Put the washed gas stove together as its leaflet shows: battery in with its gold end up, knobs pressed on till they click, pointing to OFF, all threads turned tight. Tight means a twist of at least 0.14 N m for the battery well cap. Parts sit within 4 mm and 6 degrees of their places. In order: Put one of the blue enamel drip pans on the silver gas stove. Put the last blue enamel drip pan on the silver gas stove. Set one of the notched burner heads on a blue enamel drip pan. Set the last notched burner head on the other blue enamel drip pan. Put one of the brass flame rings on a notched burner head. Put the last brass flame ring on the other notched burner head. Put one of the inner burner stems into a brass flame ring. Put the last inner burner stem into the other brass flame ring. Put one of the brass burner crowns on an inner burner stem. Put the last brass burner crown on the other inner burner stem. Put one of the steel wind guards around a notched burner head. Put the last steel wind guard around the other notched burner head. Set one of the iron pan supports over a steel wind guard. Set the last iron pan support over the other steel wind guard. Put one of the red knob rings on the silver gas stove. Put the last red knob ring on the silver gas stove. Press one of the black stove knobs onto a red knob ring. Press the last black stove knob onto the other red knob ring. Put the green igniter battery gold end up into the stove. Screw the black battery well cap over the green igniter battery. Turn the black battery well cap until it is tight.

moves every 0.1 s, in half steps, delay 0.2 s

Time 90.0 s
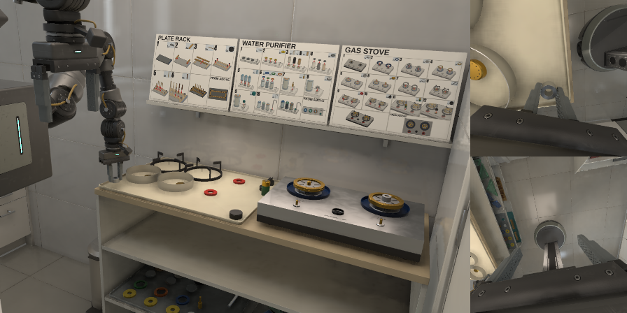C518 R427545430500600500465500406110e355476415 L389651624500600500427501432029e375520625

L613466491500484500500
L616468492500484500500
L615468490500486500500
L613468491500484500500
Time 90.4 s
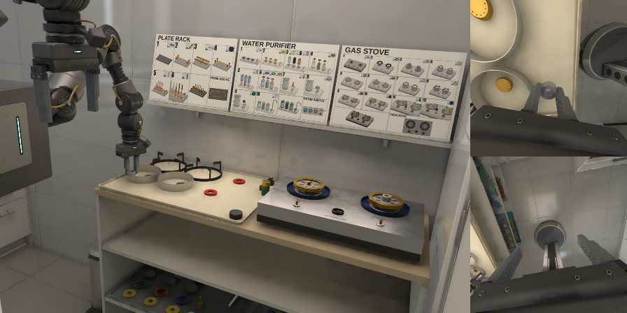C518 R427545430500600500465500406110e355476415 L407645623500600500433500426029e380518623

L613466491500484500500
L615466490499484498500
L616468492500484500500
L615468490500484500500
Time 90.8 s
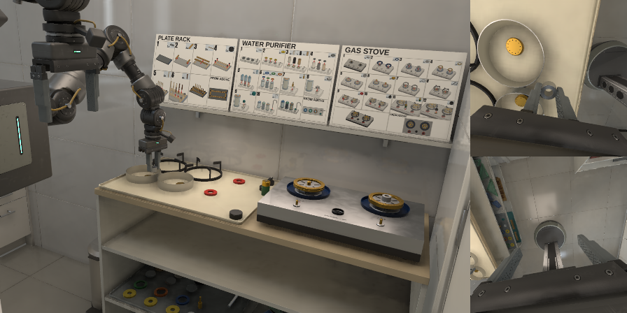C518 R427545430500600500465500406110e355476415 L429638621500600500441500419029e389519622

L613468491502484499500
L613466491501484497500
L616466492501484497500
L615466490500486500500
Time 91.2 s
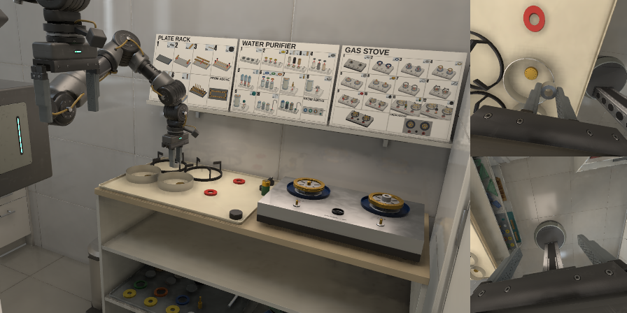C518 R427545430500600500465500406110e355476415 L451632620500600500451500413029e400523620

L615466490500486500500
L616466492500484500500
L610468490501484497500
L603470490501486497500
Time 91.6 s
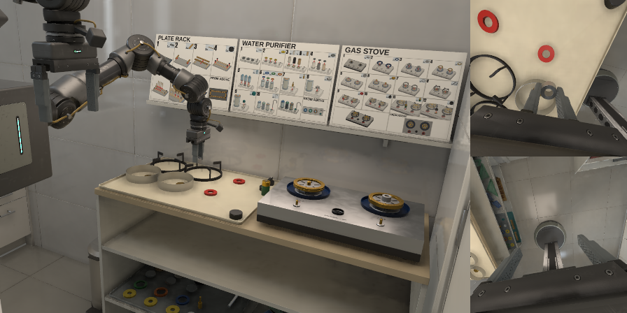C518 R427545430500600500465500406110e355476415 L473626618499600500460500408029e415525614

L581476491501490497500
L555484495500494500500
L528492497
hold
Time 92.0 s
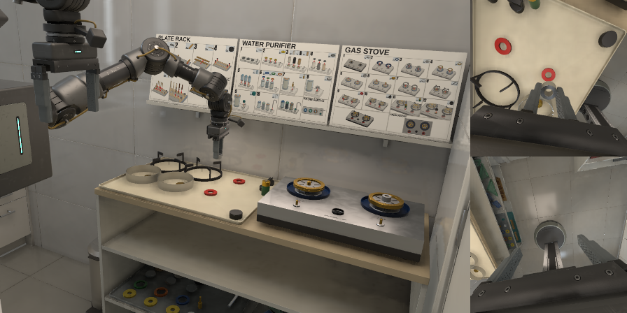C518 R427545430500600500465500406110e355476415 L491621617500600500468500405029e431527601

hold
hold
L498498501
hold
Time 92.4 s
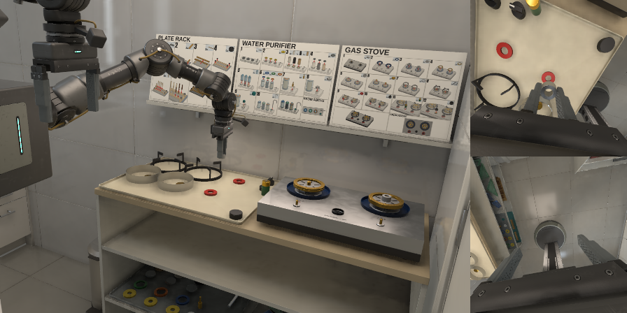C518 R427545430500600500465500406110e355476415 L494620617500600500469500405029e434528598

L498498501
hold
L498498501
hold
hold
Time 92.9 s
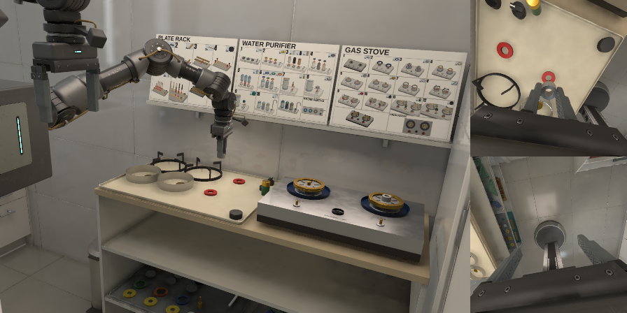C518 R427545430500600500465500406110e355476415 L493620617500600500469500405029e434528598

hold
B505500500
B515500500
B526500500
B536500500
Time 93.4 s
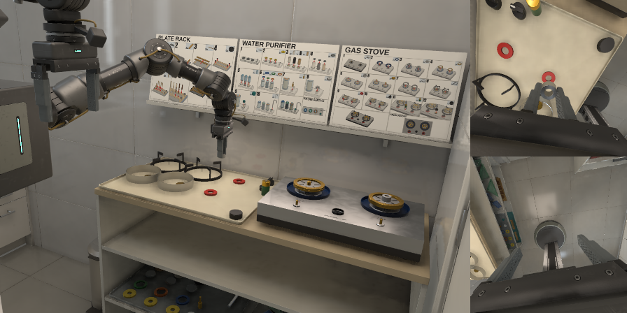C518 R428545430500600500465500406110e355476414 L494619617500600500468500405029e435528598

B545500501
B553500501
B560500501
B565500500
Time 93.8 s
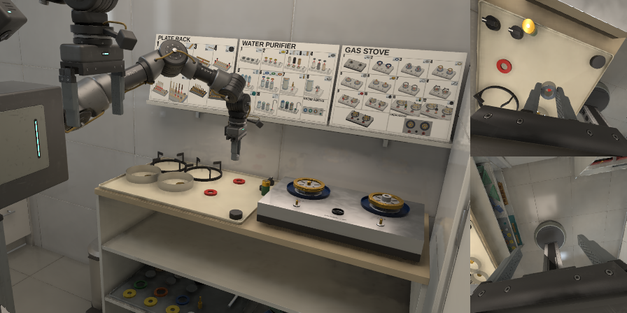C518 R444545424500600500466500406110e369476409 L510620611500600500469500405029e448528593

B568500500
L503500498500498500500 B567500500
B568500501
B565500501
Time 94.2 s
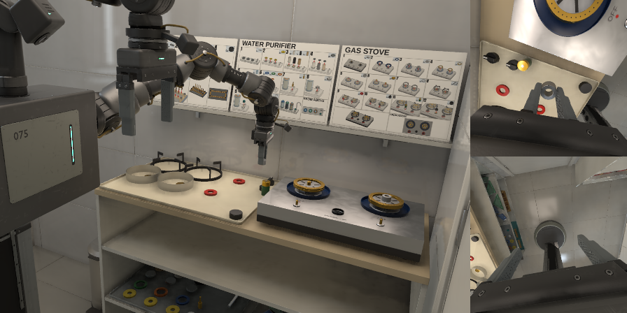C518 R470545414500600500466500406110e394476400 L536620601500600500469500405029e473528584

B561500501
B557500500
B548500500
B540500500
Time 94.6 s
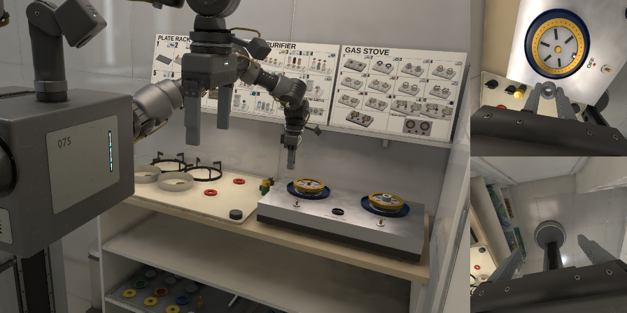C518 R496545405500600500466500406110e420476391 L561620592500600500470500405029e499528575

B529500500
L492496502 B520500500
hold
hold
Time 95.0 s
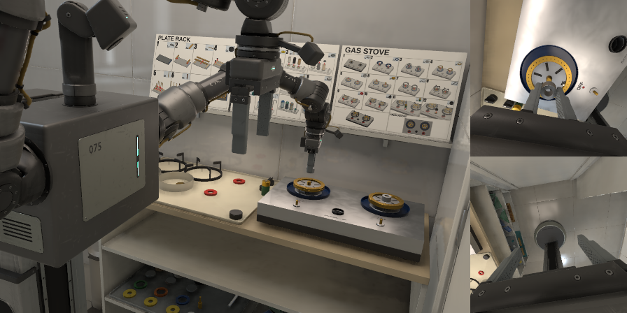C518 R511545400500600500466500406110e437476385 L577620587500600500470500405029e515528569

hold
hold
hold
hold
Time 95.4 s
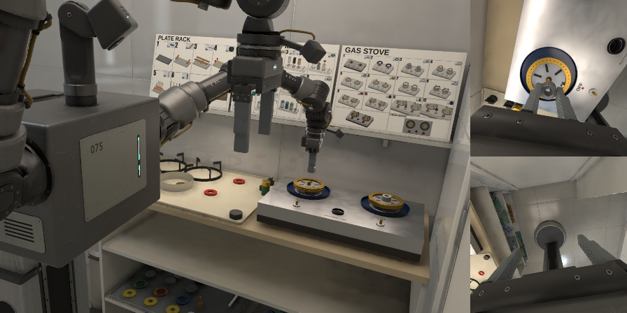C518 R511545400500600500466500406110e439476384 L576619587500600500470500405029e517528568

L499516498
L495530499
L491542501
L496542500
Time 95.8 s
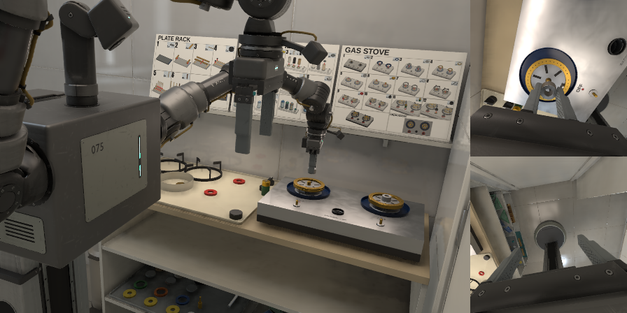C518 R512545399500600500466500406110e439476384 L577621587500600500470500405029e517528568

L498538501
L499530498
L499522498
L499518498
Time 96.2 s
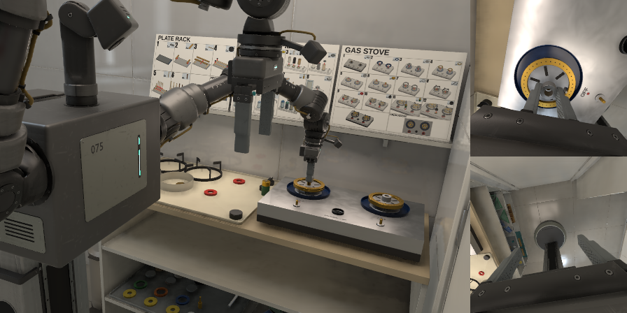C518 R512545400500600500466500406110e439476384 L576629587500600500470500405029e518532570

hold
L500504500
hold
hold
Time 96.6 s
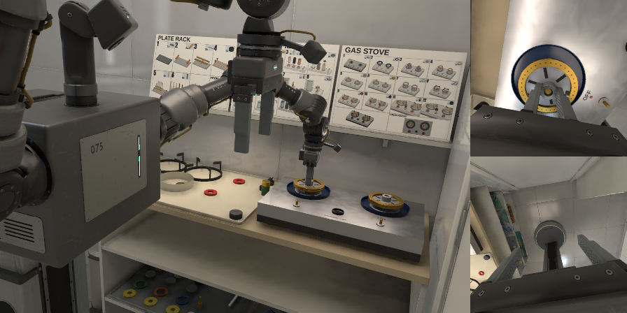C518 R511545400500600500466500406110e439476384 L576632587500600500470500405029e519534570

L499500498
hold
L499500498500500500510
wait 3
L500492500
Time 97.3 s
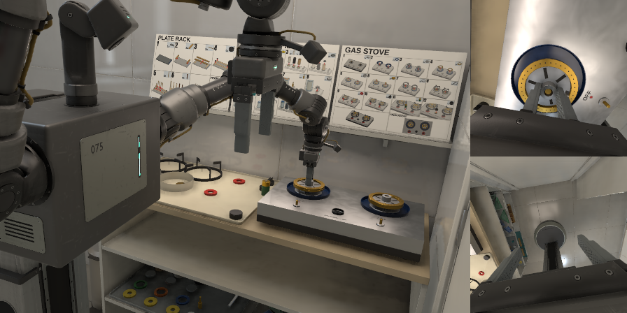C518 R511545400500600500466500406110e439476384 L576632587500600500470500405037e518534571

L500476500
L492460502
L477452509500502500500
L451462520500504500513
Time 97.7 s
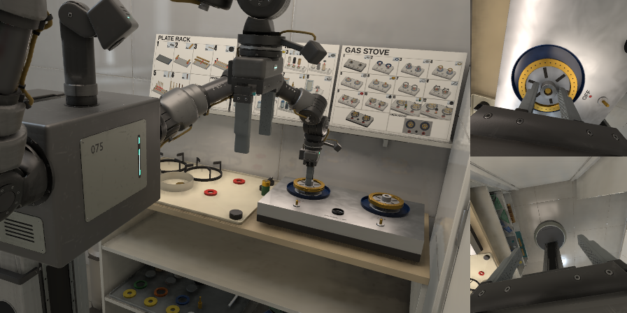C518 R511545400500600500466500406110e439476384 L576631587500600500470500405039e518533570

L421480531500506500500
L400502539500508500500
L390514542501508502500
L388520543501510502500
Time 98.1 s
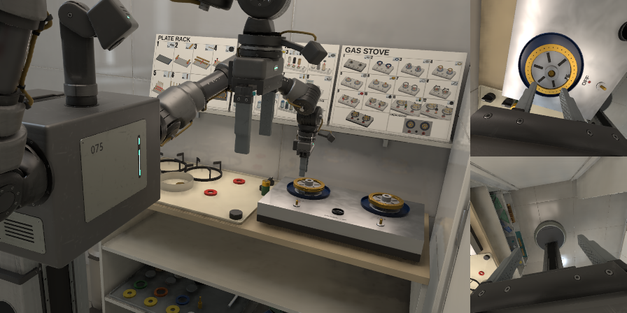C518 R512545399500600500466500406110e439476384 L568624590501600500467500405052e510527576

L387522541499510503500
L389522540498510501500
L387522541500508500500
L387522541501508502500
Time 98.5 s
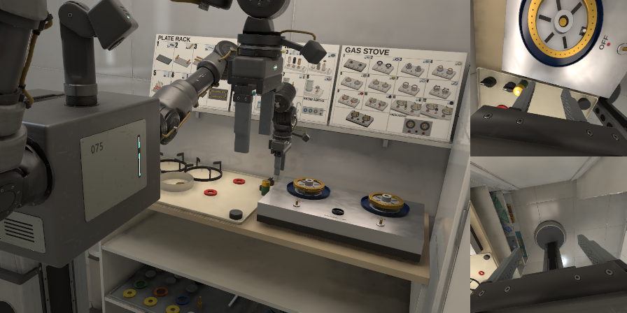C518 R511545400500600500466500406110e439476384 L546627598500600500462500408052e491526588

L388522543501508502500
L388522543501510502500
L388520543500510500500
L388520543500508500500
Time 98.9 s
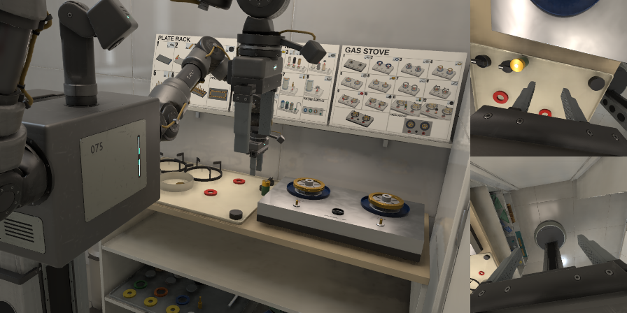C518 R511545400500600500466500406110e439476384 L525632606500600500456500410052e476523593

L387520544500508500500
L388520543500508500500
L388522543500510500500
L390520542500510500500e449500505
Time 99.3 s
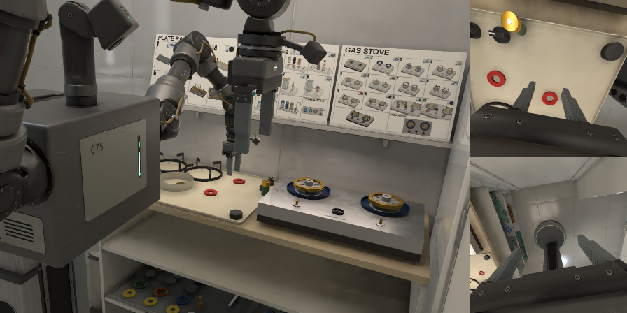C518 R511545400500600500466500406110e439476384 L503636614501600500451500413052e464519594

L387522541501510502500e450504506
L388520543501508502500e450508506
L390520542500508500500
L390520542500508500500
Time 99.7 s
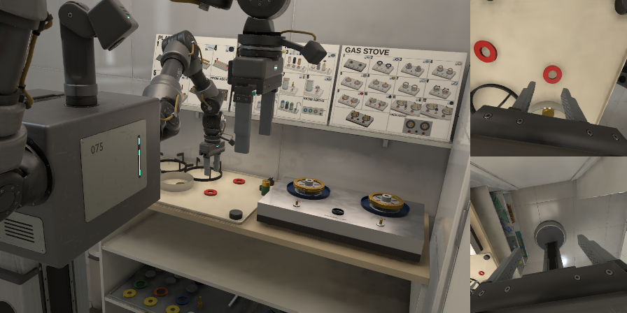C518 R511545400500600500466500406110e439476384 L482640622501600500445500416052e454519594

L394522540500508500500
L411524534501508502500
L436524526501506502500
L466518513
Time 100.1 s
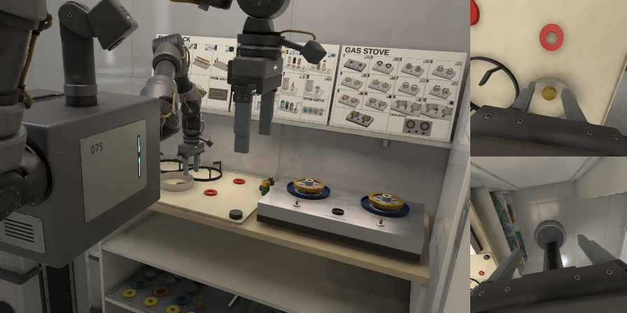C518 R511545400500600500466500406110e439476384 L460644630501600500441500420052e445522595

hold
L496500500500500500500
hold
hold
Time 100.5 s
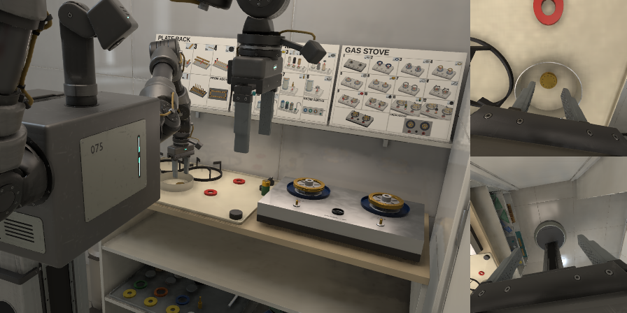C518 R511545400500600500466500406110e439476384 L452648633500600500438500421052e443525597

L500500500
hold
L502502499
hold
